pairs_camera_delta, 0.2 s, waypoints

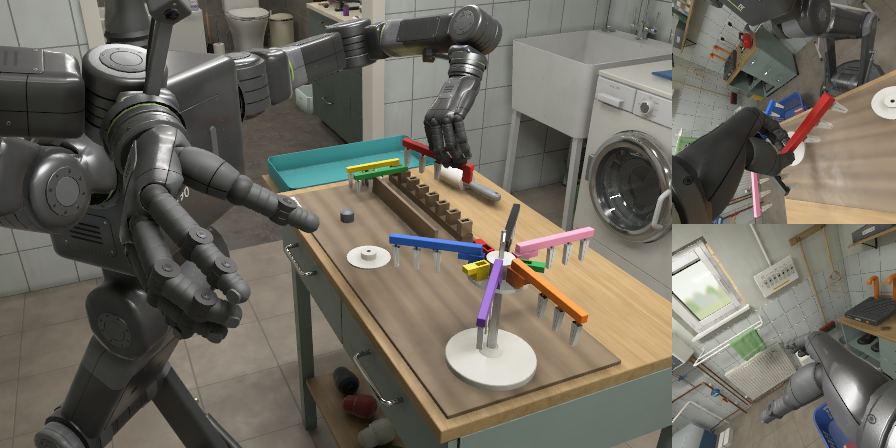R -44 19 427, 85 51 -11, -34 38 -86, 96, tips 15 -12 123, 21 106 124, 4 106 125, -13 107 122, -28 104 102. L 207 -117 1134, 27 90 35, 74 -42 52, 7, tips 16 -36 124, 21 -59 126, 4 -57 126, -12 -52 122, -28 -54 109. Base. Camera 724, -3 -88 -47

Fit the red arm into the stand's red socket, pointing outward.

R: position x=+0 y=+0 z=+0 rotation rx=+0.0 ry=+0.0 rz=-0.1 | L: position x=+9 y=+26 z=-66 rotation rx=-3.8 ry=+10.1 rz=+7.0 grip=-7 thumb thumb_x=+0 thumb_y=-11 thumb_z=-4 index index_x=+0 index_y=+7 index_z=-2 middle middle_x=+0 middle_y=+5 middle_z=-2 little little_x=+0 little_y=+0 little_z=+0
